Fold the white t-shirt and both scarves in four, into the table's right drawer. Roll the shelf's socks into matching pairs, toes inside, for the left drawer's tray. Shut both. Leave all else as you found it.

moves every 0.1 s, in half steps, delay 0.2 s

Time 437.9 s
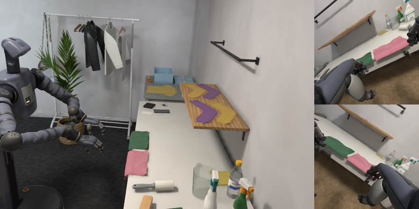C520 R418711602527594518595470512055t515512624i521582625m504582625r488582622l473585609e341659521 L411711652531594489405529487056t515488624i521418626m504418625r488418622l473415609e348685731

Re503522494 Le514528497
Re503522494 Le514528497
Re502522496 Le514528497
Re502522496 Le515528495
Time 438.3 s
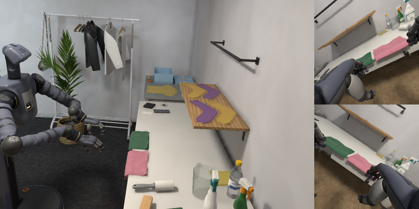C520 R418711602527594518595470512055t515512624i521582625m504582625r488582622l473585609e341664520 L411711652531594489405529487056t515488624i521418626m504418625r488418622l473415609e351691730

Re502524496 Le515526495
Re502522496 Le515526495
R500500500e504522496 Le515526495
Re502522498 L500500500e515524495
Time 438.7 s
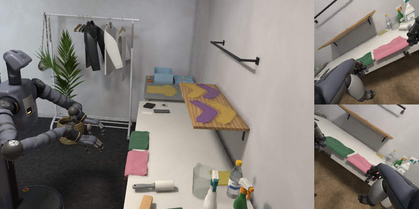C520 R418711602527594519595470512055t515512624i521582625m504582625r488582622l473585609e342668519 L411711652531595489405529487056t515488624i521418626m504418625r488418622l473415609e354697729

R500500500e502518498 Le513518495
Re502512498 L500500500e508514497
Re502510500 Le506512497
R500502502
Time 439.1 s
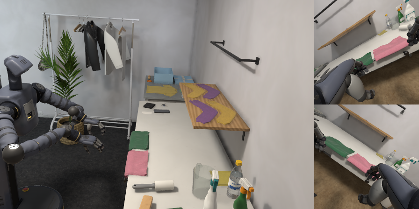C520 R418711602527594518595470512055t515512624i521582625m504582625r488582622l473585609e342672518 L411711651531595489405529487056t515488624i521418626m504418625r488418622l473415609e357701728

Re500506500 L500502500e504506498
hold
hold
hold
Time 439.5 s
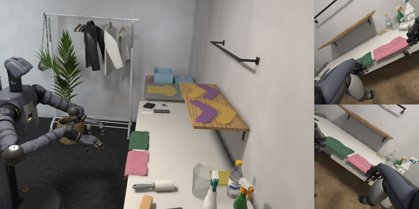C520 R418711602527594518595470512055t515512624i521582625m504582625r488582622l473585609e343674518 L411711651531595489405529487056t515488624i521418626m504418625r488418622l473415609e358702728

hold
R499512488508510497500 L501500508500502498500
R498520478519520492500 L501498514500502496500
R498524476523524490500 L500498516499502494500
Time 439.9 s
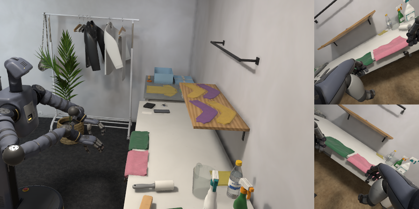C520 R418712601529594520595469509055t515512624i521582625m504582625r488582622l473585609e342674518 L412711652531594489405530488056t515488624i521418626m504418625r488418622l473415609e357702729

R500524478523524490500 L503498514499504494500
R504524480523524490500 L504498517501504494500
R508524481521524490500l500499500 L504498517501502494500
R508524481521524490500 L505498515499502494500
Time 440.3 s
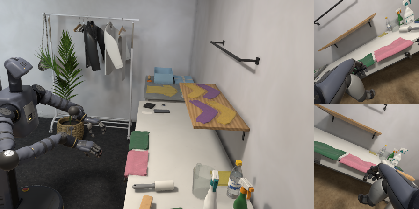C520 R419716597540587529592463486055t515512624i521582625m504582625r488582622l473585609e336681516 L412710655535593488406534490056t515488624i521418626m504418625r488418622l473415609e355702733

R508524483523524490500 L505498515499502494500
R510524483523526490500t500501500 L507498515501504494500
R512524485521526490500r500499500 L507498513501504494500
R513524487521524490500i500499500m500499500 L507498515499502494500
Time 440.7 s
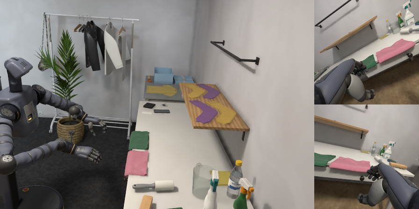C520 R421721593552578535584460463055t515512624i521582625m504582625r488582622l473584609e332688516 L414710658539591487408538492056t515488624i521418626m504418625r488418622l473415609e353702737

R515524487521524490500e499532514 L507498513499502494500
R515524489523524490500e502532518 L507498513499504494500
R515526489523524490500t500501500l500499500 L507498513501504494500
R517524492521524490500 L507500513501502494500
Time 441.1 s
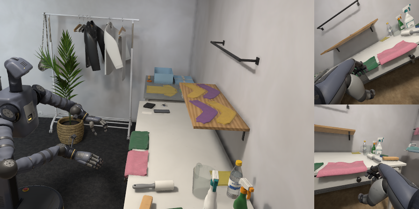C520 R425726590564568536573462443054t515512624i521581625m504581625r488582622l473584609e332695520 L415709661543589485410542494056t515488624i521418626m504418625r488418622l473415609e350701741

R519522492521524490500 L507500513499502494500
R521522494523524490500 L507500513499504494500
R521524494523524490500r500499500 L507498511501504494500
R521524494521526490500i500499500m500499500 L507498511501502494500
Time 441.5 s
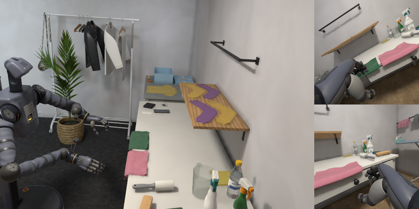C520 R429731588575557534558468425053t515513624i521581625m504581625r488582622l473583609e332703525 L417709664546587484411546495056t515488624i521418626m504418625r488418622l473415609e348701745

R523524494521526490500m500500501e512534537 L509500511499502494500
R522522496521524490500t500505500i500497500m500499500 L509500511499504494500
R524520498521524490500t500501500i500499500 L509500511499504494500
R524522498523524490500e503540551 L507500511501502494500
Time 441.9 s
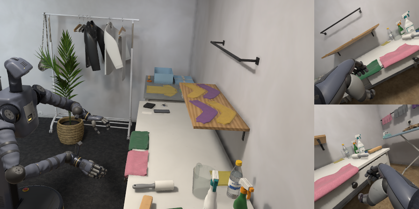C520 R434735586585546528541478412052t515514624i521580625m504581626r488581622l473583609e335711533 L419709666550585483413550497056t515488624i521418626m504418625r488418622l473415609e345701747

R524524498523524490500r500499500l500499500e496546558 L507500511501502494500
R524524498523524490500e496548564 L509500509499504494500
R526522501521524492500m500499500e497544568 L509500509499504494500
R526522501517520494500e498536564 L509500511501502494500
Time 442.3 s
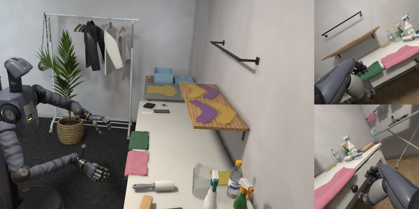C520 R440740586592535519523491403050t515514624i521579625m504580625r488580622l473582609e335720545 L421708668553583481416554499056t515488624i521418626m504418625r488418622l473415609e343700750

R528520501513514495500t500501500m499500500e500528558 L511500509501500492500
R534522503m500499500e505520553 L511500507499500492500
R540522504502502498500e511512549 L511502509499500492500
R544520506e515508550 L513500509501500492500
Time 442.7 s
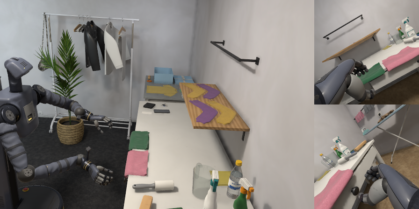C520 R447744586595530512513500401050t515515624i521579625m504579625r488580622l473582609e335727558 L423708670557580481419558500056t515488624i521418626m504418625r488418622l473415609e341700751

R545518508i500499500r500499500l500499500e519504550 L513500507501500492500
R541518508e519500548 L514500505499500492500
R536516505e518498544 L512502503499500492500
R532512505e519494534 L508502503501500494500
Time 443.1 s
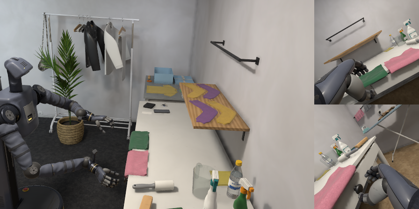C520 R456749587595529512512500401049t515515624i521579625m504578625r488579622l473581609e339728569 L427708671562576480422563500056t515488624i521418626m504418625r488418622l473415609e340701752

R528508505r500499500l499499500 L508500501500500496500
R524508502t500501500i500499500m500499500 L508500501500500496500
R522506502m500499500 L508500499500500496500
R518506502t500506500i500497500m500499500 L506500499500500496500
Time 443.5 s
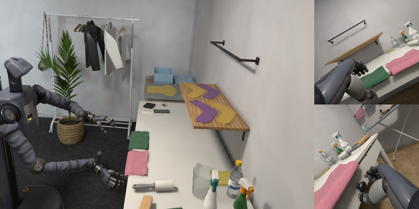C520 R463751588595529512512500401048t515515624i521578625m504578625r488579622l472580609e343726574 L429709672565574480425566500056t515488624i521418626m504418625r488418622l473415609e340702751

R516502504t500501500i500499500 L504500500500500496500
L502500500
R502500500 L500500500500500498500
R500500500 Le502496502
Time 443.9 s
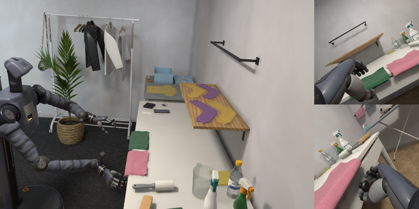C520 R466752588595529512512500401044t515518624i521577625m504577625r488578622l472580609e346724577 L430709672566572481426568500056t515488624i521418626m504418625r488418622l473415609e340703751

L500500500
hold
hold
hold
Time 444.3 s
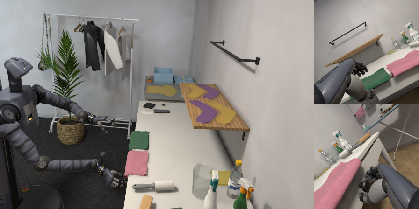C520 R466752588595529512512500401045t515517624i521577625m504577625r488578622l472580609e346724577 L430709671567572481427568500056t515488624i521418626m504418625r488418622l473415609e340702751

Rt500503500i500498500m500499500r500497500l500497500
Rt501515498i500492499m500496500
Rt500505500i500497500m500499500
Rt501516496i500491498m500495499r500495500l500495500
Rt502523493i500489497m500493498r500494500l500494500
Rt502523493
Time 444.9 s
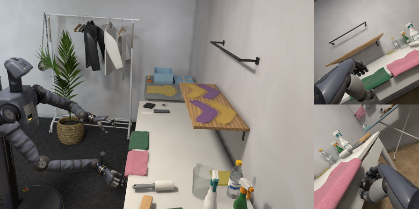C520 R466752589595529512513500401035t516523624i521571625m504575625r488575622l472577609e346724577 L430709672567572481427568500056t515488624i521418626m504418625r488418622l473415609e340702751

Rt502525492i500489498m500493499r500495500l500496500
Rt504535485i499482495m500491498
hold
Rt504536484i499481494m501488497r500497500l500496500
